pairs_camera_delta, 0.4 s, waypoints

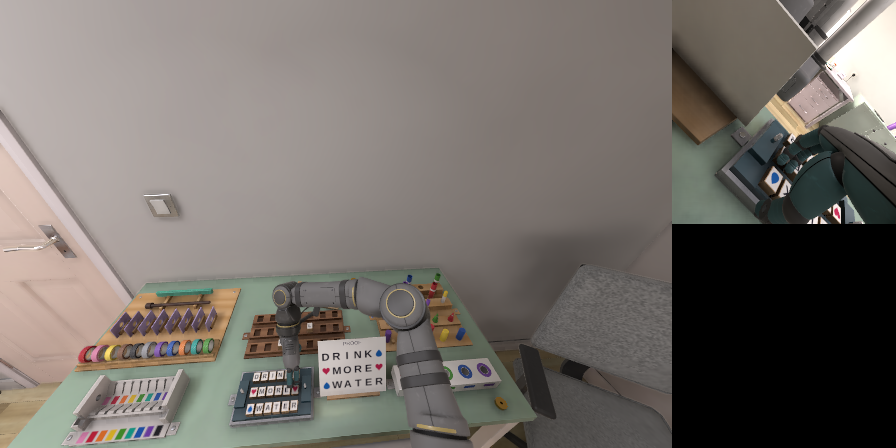R -112 407 622, -1 85 53, 8 53 -84, 42, tips 12 11 105, 18 66 105, 4 65 104. Base. Camera 724, 0 -85 -53

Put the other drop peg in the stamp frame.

position x=+3 y=-32 z=-10 rotation rx=-0.2 ry=+13.5 rz=+8.0 grip=+8 thumb thumb_x=+0 thumb_y=+0 thumb_z=+0 index index_x=+0 index_y=+5 index_z=+1 middle middle_x=+0 middle_y=+7 middle_z=+2 | base forward=+0 left=+0 turn_left=+0.0
